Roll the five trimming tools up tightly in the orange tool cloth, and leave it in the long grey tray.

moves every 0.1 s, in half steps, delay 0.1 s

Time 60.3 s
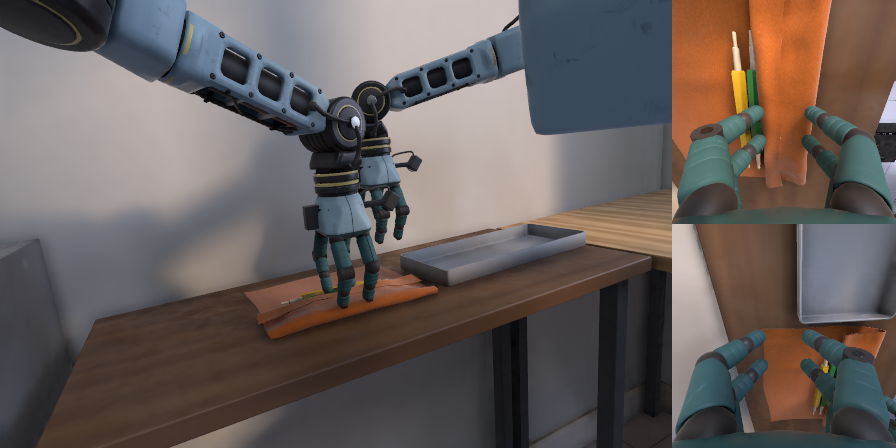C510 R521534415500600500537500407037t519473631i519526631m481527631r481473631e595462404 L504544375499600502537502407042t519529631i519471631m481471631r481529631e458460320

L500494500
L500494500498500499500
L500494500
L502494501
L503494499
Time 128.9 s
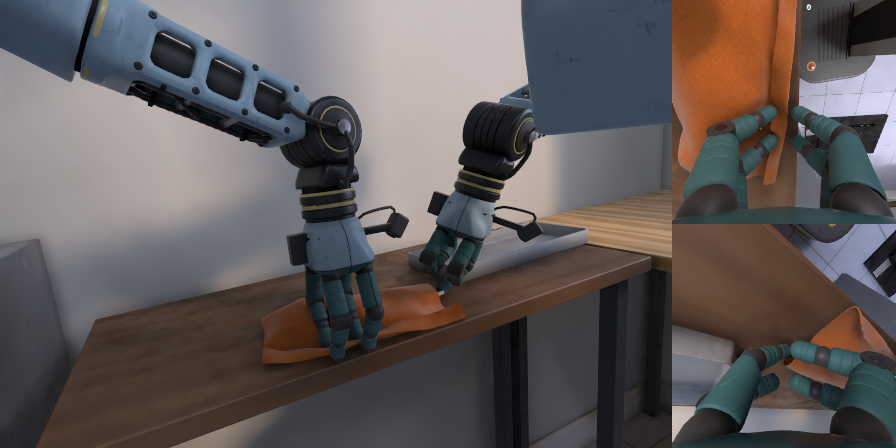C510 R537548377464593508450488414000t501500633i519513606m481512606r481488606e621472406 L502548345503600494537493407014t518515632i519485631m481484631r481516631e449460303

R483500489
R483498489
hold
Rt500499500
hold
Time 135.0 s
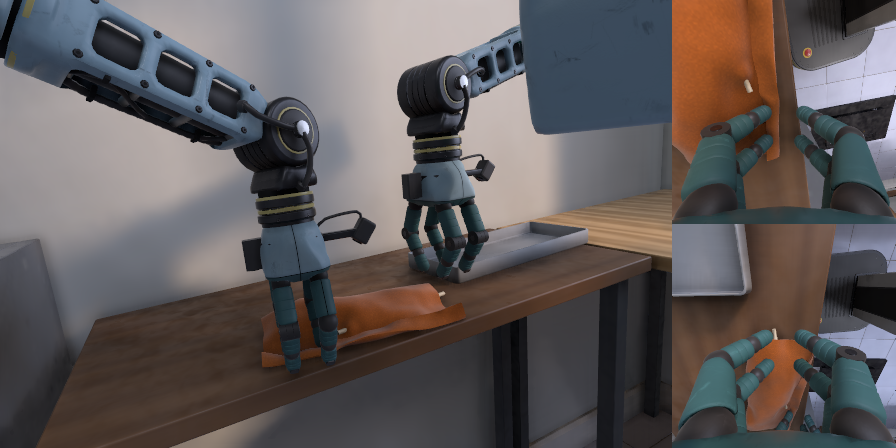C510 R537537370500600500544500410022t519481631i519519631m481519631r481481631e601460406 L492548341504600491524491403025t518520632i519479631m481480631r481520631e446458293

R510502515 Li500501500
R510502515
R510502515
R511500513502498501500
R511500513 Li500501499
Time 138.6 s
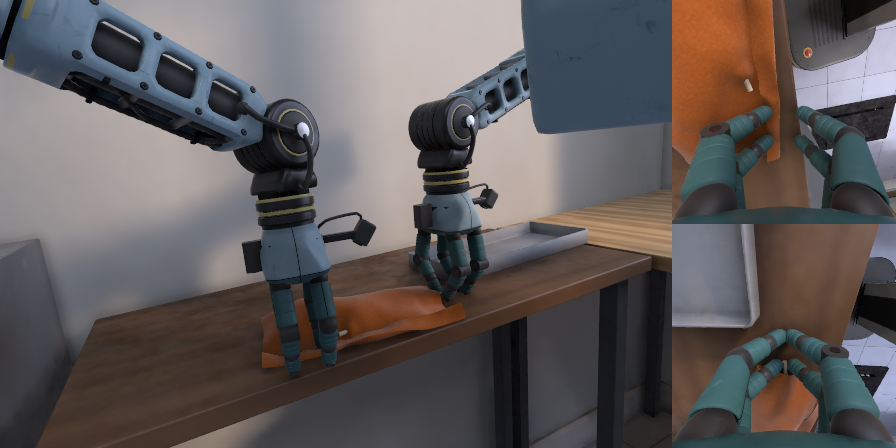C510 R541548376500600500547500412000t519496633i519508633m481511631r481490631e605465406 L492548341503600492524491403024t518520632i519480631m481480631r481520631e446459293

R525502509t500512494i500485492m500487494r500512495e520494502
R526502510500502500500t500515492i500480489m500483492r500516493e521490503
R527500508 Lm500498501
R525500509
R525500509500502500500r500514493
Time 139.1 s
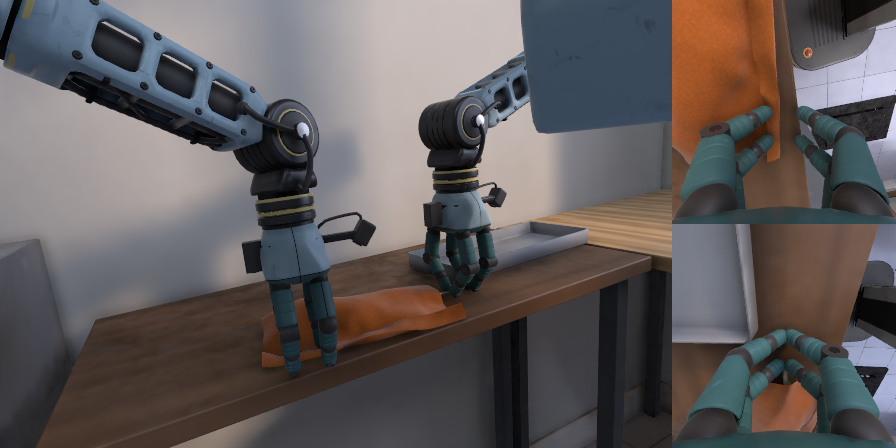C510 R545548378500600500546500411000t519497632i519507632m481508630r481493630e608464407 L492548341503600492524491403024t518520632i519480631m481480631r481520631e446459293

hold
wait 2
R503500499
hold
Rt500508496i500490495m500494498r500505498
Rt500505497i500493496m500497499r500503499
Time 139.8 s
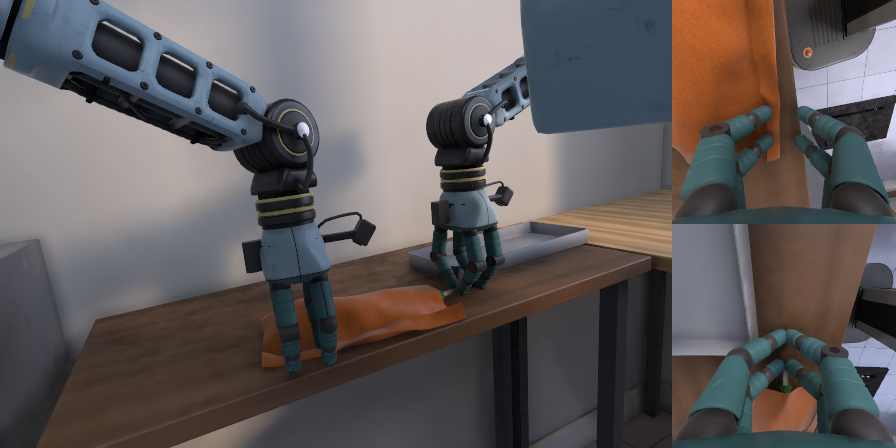C510 R547548379500600500545500411000t519497632i519507632m481508630r481493630e612463407 L492548341503600492524491403024t518520632i519480631m481480631r481520631e446459293

Ri500493496
Ri500493497
Rt500504498i500493497
R504500500m500495498
R517500502500502500500
R532500508t500504497i500493496r500505498
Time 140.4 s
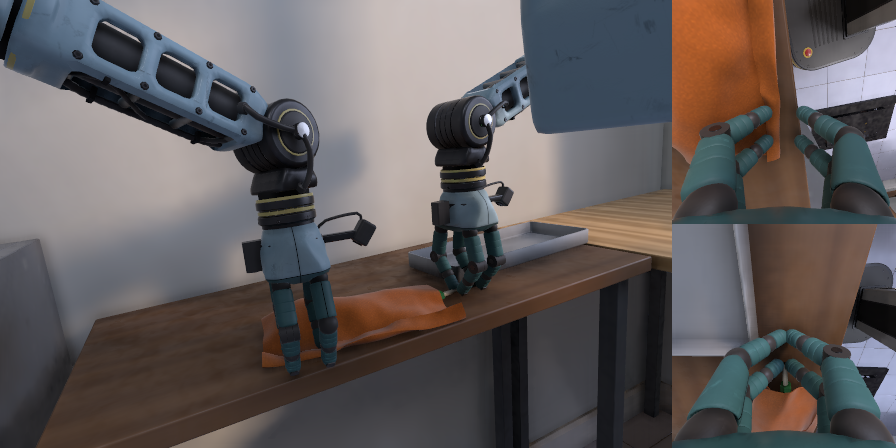C510 R547548379500600500545500411000t519496632i519508632m481509631r481492631e612463407 L492548341503600492524491403024t518520632i519480631m481480631r481520631e446459293

R544500511500504500500m500496498r500504498
R550500513500504500500t500504498i500494497
R554500514500504500500t500503498 Lm500498502
R554500514500504500500i500495498
R556500515500504500500
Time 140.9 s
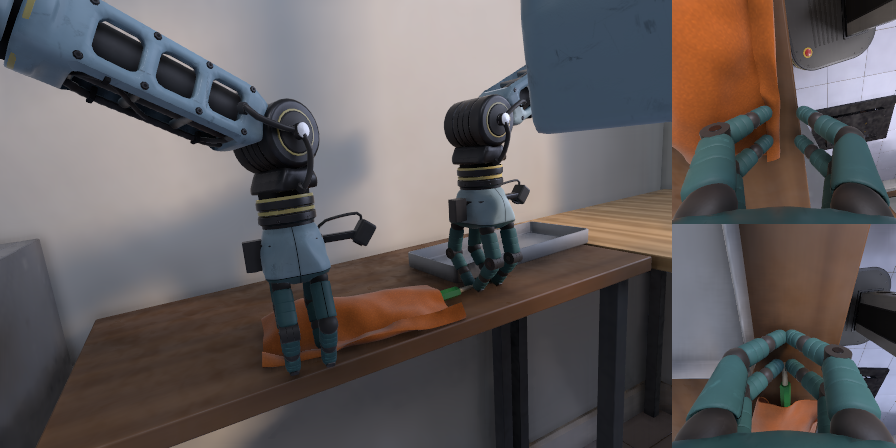C510 R555548381500600500544500410000t519496631i519508631m481509631r481492630e620463407 L492548341503600492524491403024t518520632i519480631m481480631r481520631e446459293

R558498516500504500500t500503499 Lm500498501
R559498517501504498500
R561500518501504498500 Lm500498500
R561500518i500496498
R563500518500504500500e564492476
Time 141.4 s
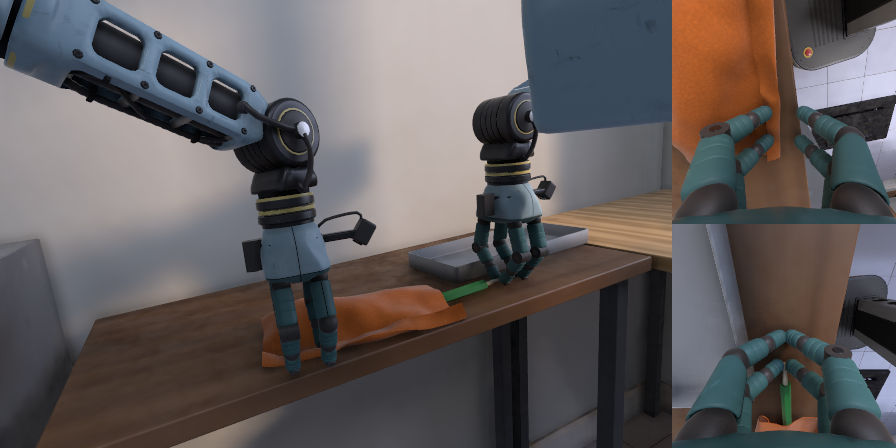C510 R566548385500600500541500409000t519495631i519508631m481509630r481492630e633462404 L492548341503600492524491403024t518520632i519480631m481480632r481520631e446459293

R563500518500504500500
R561500518500504500500
R561500518500504500500 Lm500497500
R559500517501504498500t500502499i500496498r500503499e565512460
R543500512t500497499i500500499m500499499r500500499e551514469
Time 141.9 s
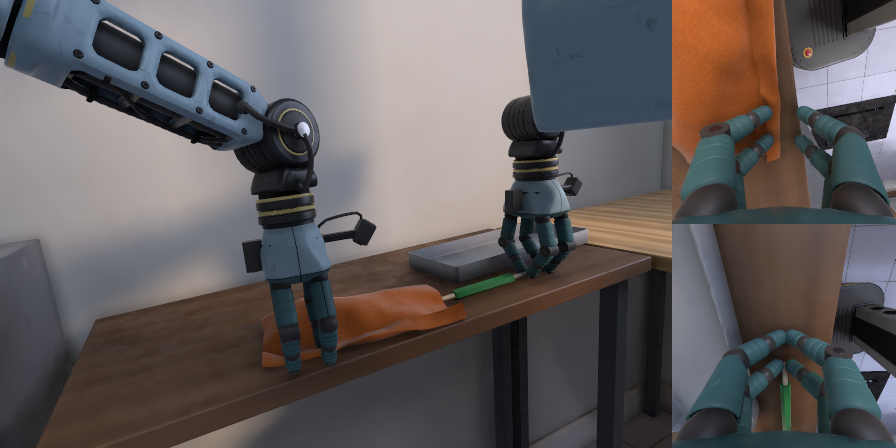C510 R578548389499600500539500408000t519496631i519508631m481509630r481492630e647461399 L492548341503600492524491403024t518520632i519480631m481480631r481520631e446459293

Rt500488500i500509500m500505500r500494500
Rt500483500i500514500m500508500r500491500
Rm500509501r500491501
Rt500493501i500507501m500506501 Lm500499501
Rt500499500i500502500
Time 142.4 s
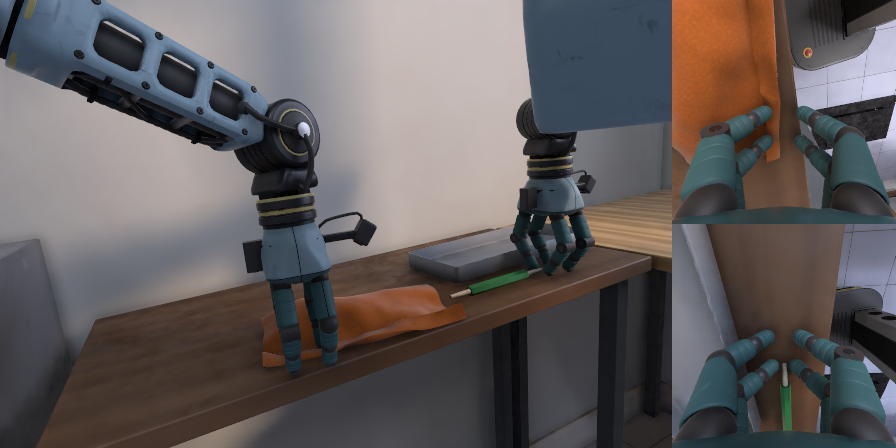C510 R583548391500600500538500407022t519481631i519519631m481515631r481485631e653463395 L492548341503600492524491403024t518520632i519480631m481479631r481520631e446459293

R501498498i500499500m500501500r500499500
Rt500500499m500499499r500502499
Rt500504498i500493497m500492497r500508497
R501494498t500508497i500487495m500486495r500514495 L501498498t500501500i500499501m500498501r500501500
R497470496t500501501i500499501m500502501r500498501 L500482500502500501500
R489446492t500496501i500503501m500504501r500496501 L501462503504498502500
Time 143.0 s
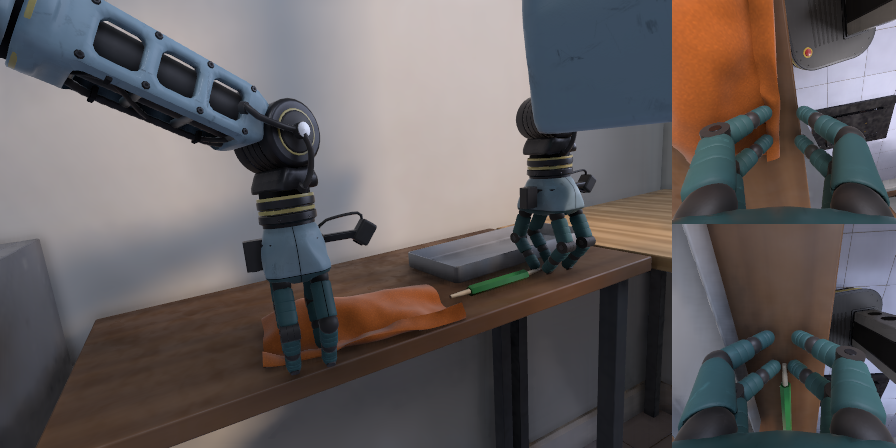C510 R583548391500600500538500407013t519484629i519513628m481509628r481490628e653463395 L492548341503600492524491403025t518521632i519479631m481479631r481520631e446459293

R461440476500502500500i500506502m500508502r500492502 L501444510511496504500m500499500
R431452455500504500500t500497501i500505501m500506501r500494501 L503438515515492506500m500500499
R403470440500506500500i500504501m500506501r500494501e388488562 L502452513515494506500m500501499
R387484431498506499500e360490565
R383490427498506499500e347496555 Le502488501
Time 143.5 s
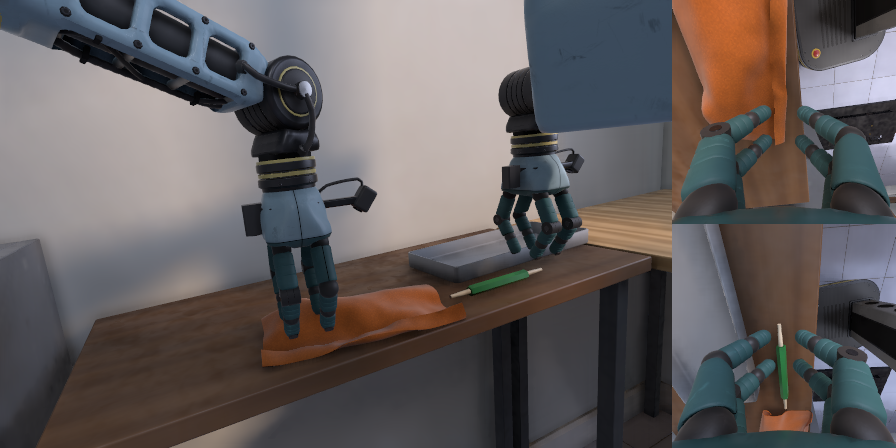C510 R573539384500600501536501407025t519479631i519520631m481519631r481481631e646461399 L492538343500600499527499404026t518521632i519479631m481479631r481521631e445455290

R380492423499506502500e341502541
R380492423499506502500
R379492422499506502500
R379492422499506502500
R379492422499508502500
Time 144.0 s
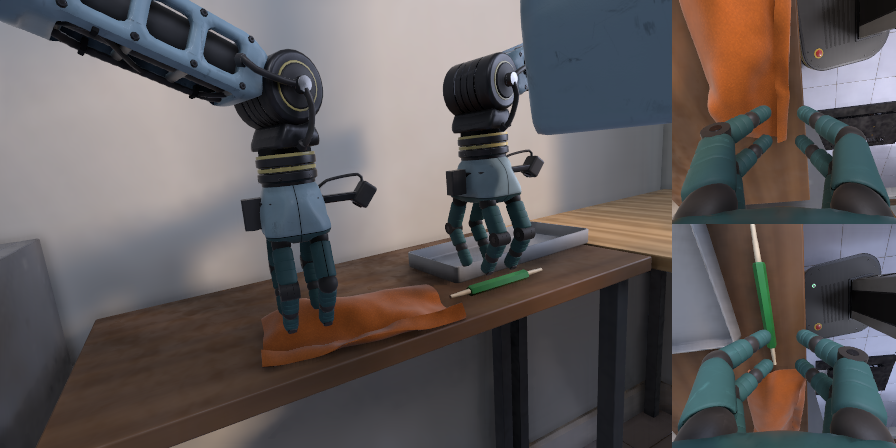C510 R549537370501600501532500405026t519479631i519521631m481521631r481479631e615461407 L492537344500600500527500404026t518521632i519479632m481479631r481521631e446454290

R380494423
R386494426500506504500
R416496445
R452496467
R483498486499502502500
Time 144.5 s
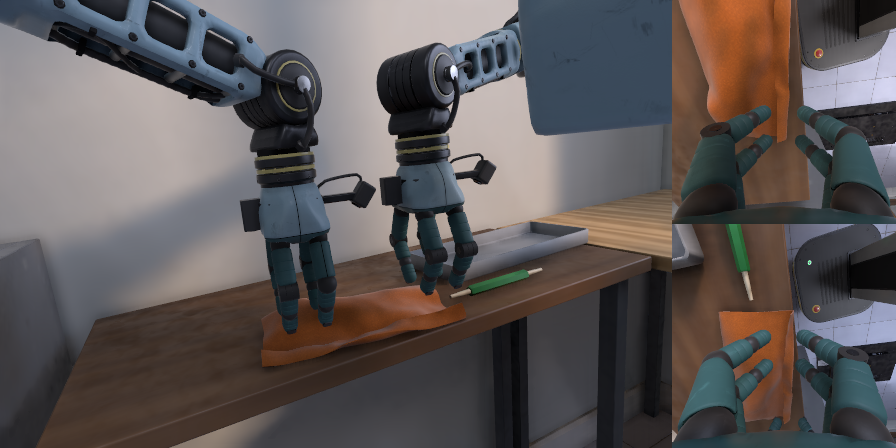C510 R528536356501600501528500404026t519479631i519521631m481521631r481479631e588464402 L492537343500600500527500404026t518521632i519479632m481479631r481521631e446454290

hold
hold
hold
R494520499e491506495 L496518503t500499500
R489540499e488516493 L493536505
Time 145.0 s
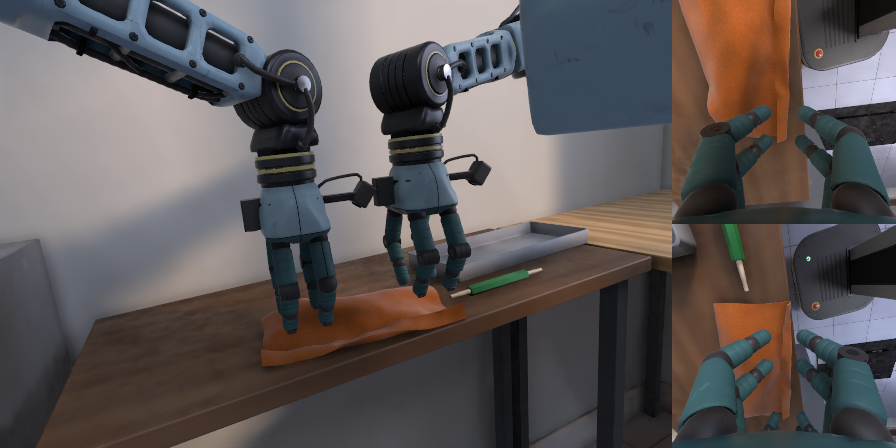C510 R527536355501600500528500404026t519479631i519521631m481521631r481479631e586464401 L492537344500600500527500404026t518521632i519479632m481479631r481521631e446454290

R488554498e484520491 L489550508
R489556499e483528489 L490552506
R492550498e489524492 L495546504
R496540498 L499538502
R501526498
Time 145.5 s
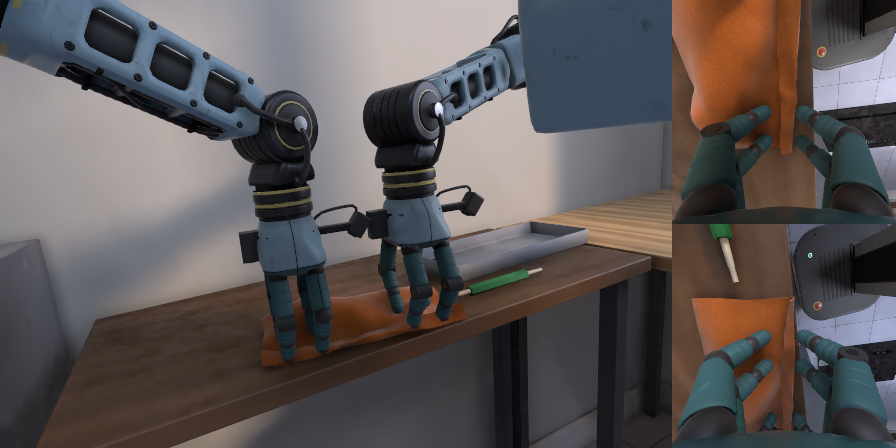C510 R525546355501600500528500404026t519479631i519521631m481521631r481479631e583468399 L490547345500600500527500404025t518520632i519479632m481479631r481521631e446457293

Rt500501500i500499500m500499500r500501500 L501512498t500498500i500502500m500501500r500499500
Rt500506498i500492498m500493498r500507498 Lt500495498i500507498m500506498r500493498
R504504497t500510496i500485495m500485495r500515495 L502504496t500490497i500514496m500513496r500486496
Rt500513495i500480492m500481493r500520493 L502504496t500486495i500521492m500520493r500480492
R503502495t500510497m500485494 L503502495t500489496
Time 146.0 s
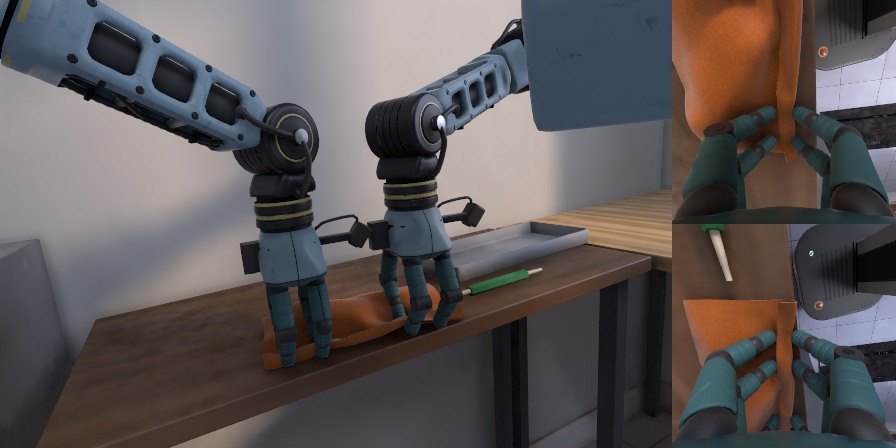C510 R525549355500600500528500404010t519486629i519512629m481512628r481487628e582470398 L490549345500600500527500404010t518514629i519487629m481486629r481513629e446458293

Rt500507498i500490496m500490496r500511496 L505500496t500491497i500513495m500512495r500488495
R504498493 L505498496
Rt500506498i500491497m500490496r500510496 L505498496m500510496
R505498496 Lm500511496r500489496
Rm500489496r500511496 L502500496t500492497i500511495
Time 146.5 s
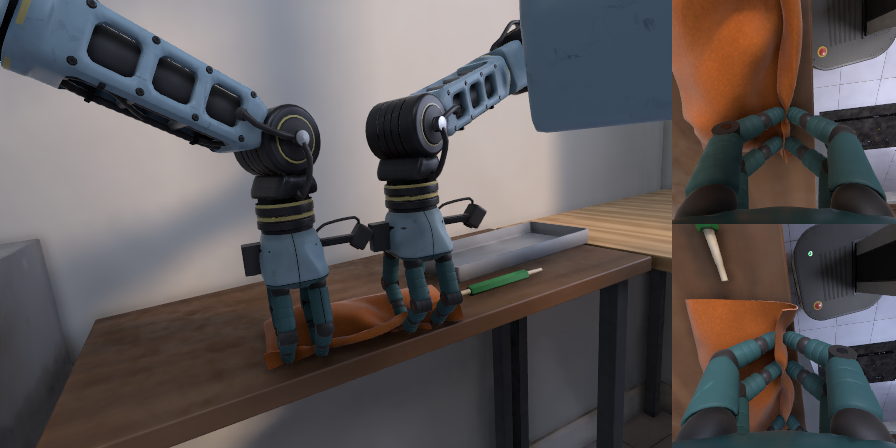C510 R525549354500600500528500404000t519490628i519506627m481508627r481492627e582470398 L490549344500600500527500404000t518509628i519493628m481492628r481508628e446458293

R504500497t500507498i500491496
Lm500512495r500488495
Rt500508498i500490496m500488495r500512495
Rt500508497i500489495 Lt500492497i500512495r500488494
Rt500508497m500487494r500513494 Lm500513494
Rt500509497 L503500499
Lt500491496
Ri500488494
Rt500509496i500487494m500486494r500514494
R503498499 L503498499
R502490501 L502490501
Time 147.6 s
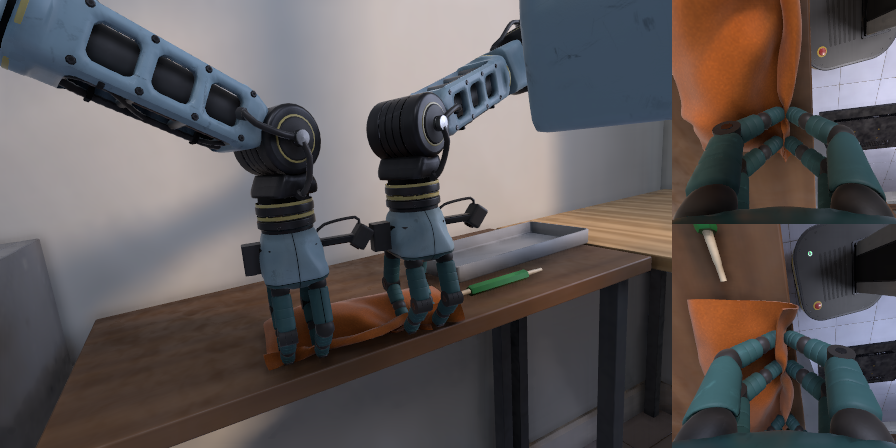C510 R525549354500600500528500404000t519491629i519507628m481508629r481492629e582470398 L490549344500600500527500404000t518509629i519493628m481492628r481508629e446458293

R500480504 L501478503
R497466510r500515493 L498466508
R497458514 L496456511
R495454518 L496452516
R495454518i500486494 L495452518
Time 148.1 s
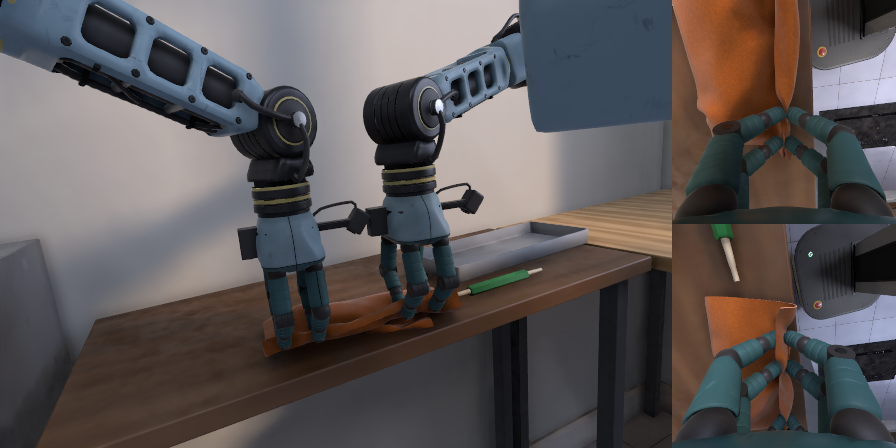C510 R524544355500600500528500404000t519491629i519507628m481508629r481492629e583468399 L490544345500600500527500404000t518509629i519493628m481492628r481508629e446457292

R497466514 L497464514
Rt500510496
R501490503m500485493
hold
hold
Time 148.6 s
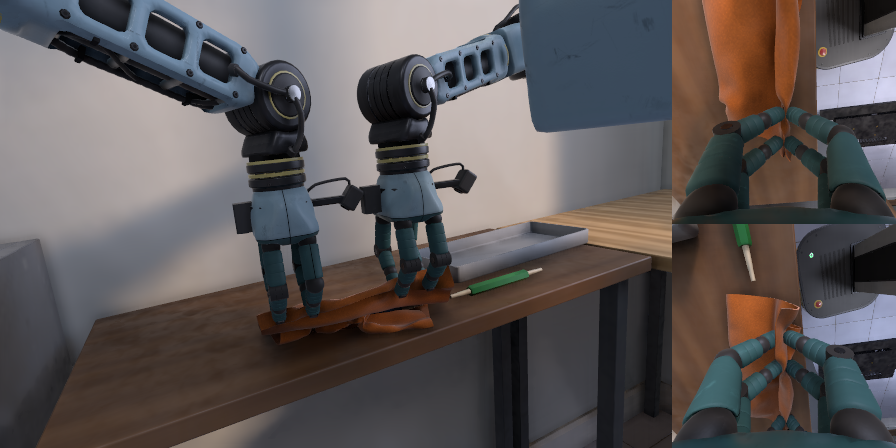C510 R524538357500600500528500404000t519491630i519506629m481508629r481492629e584465400 L489538347500600500527500404000t518509629i519493628m481492628r481508629e446454291

Ri500486493
hold
hold
hold
hold
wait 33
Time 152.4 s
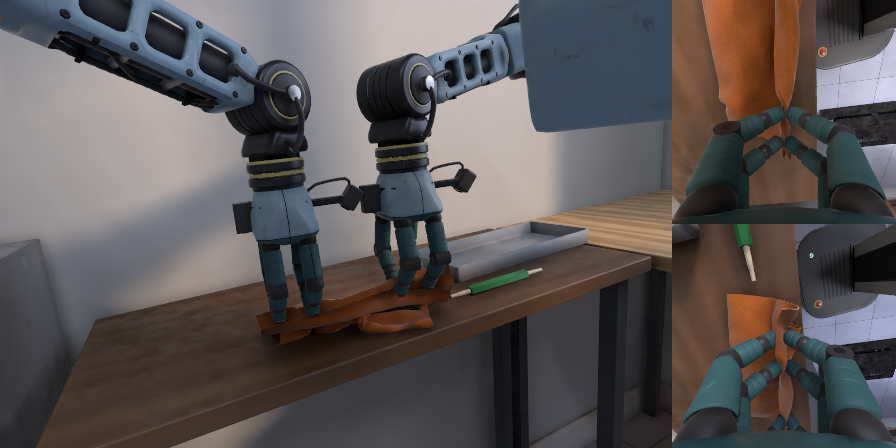C510 R523538358500600500528500404000t519491630i519507629m481508629r481492629e584465400 L489538347500600500527500404000t518509629i519493628m481492628r481508629e446454291

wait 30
R497474510 L499474511
R492448523 L493448526
R486428542 L485430544
R480426557 L479426559
R474434577 L473434574
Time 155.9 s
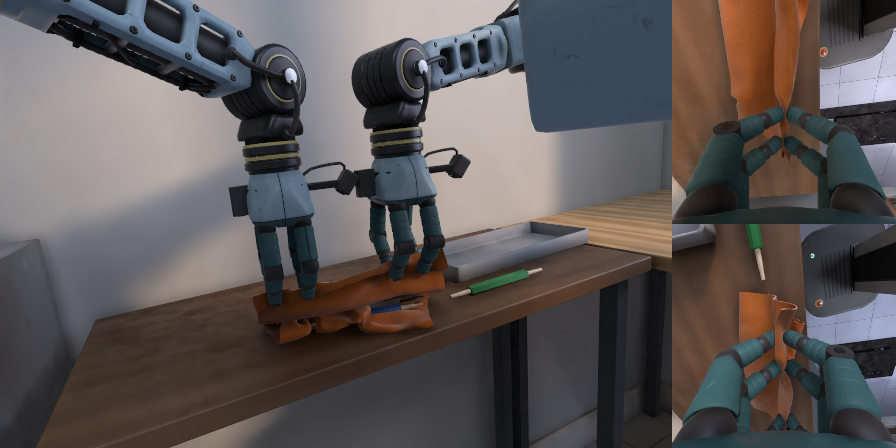C510 R522532360500600500528500404000t519491630i519507629m481508629r481492629e585462401 L488533350500600500527500404000t518509629i519493628m481492628r481508629e446452292

R468448587 L469446586
R464470599 L466468595500498500500e522486560
R462494602499498502500 L463490601
R462516602 L463514601
R465532597502496501500 L465530597502498501500
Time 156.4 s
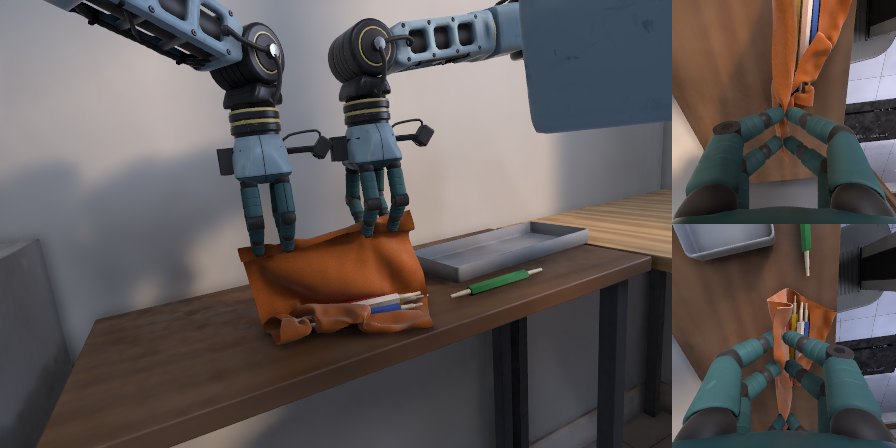C510 R515523377501600499528499404000t519491630i519507629m481508629r481492629e587459401 L481524367500600499528499404000t518509629i519493628m481492628r481508629e449449300

R469546590 L467544589502496501500
R471552582 L469552581
R473558574504498502500 L474558572r500487494
R475560566 L476560564504498502500
R480562557502496501500 L479562555504496502500
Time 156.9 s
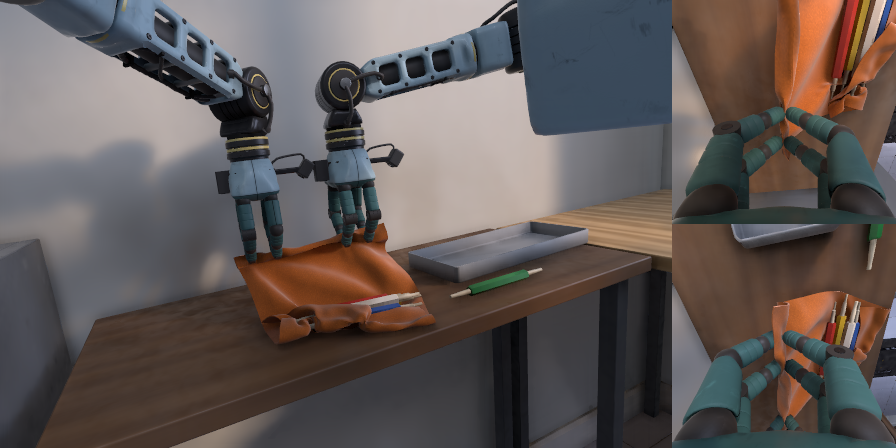C510 R508531395501600499530499404000t519491630i519507629m481508629r481492629e583463400 L474532384501600499530499405000t518509629i519493628m481492628r481508629e455454314

R483560548 L482560545
R488556539502496501500 L486558538
R490550531 L488552530501496503500i500512494
R493536521 L492536519
R497520510501498503500 L498520508
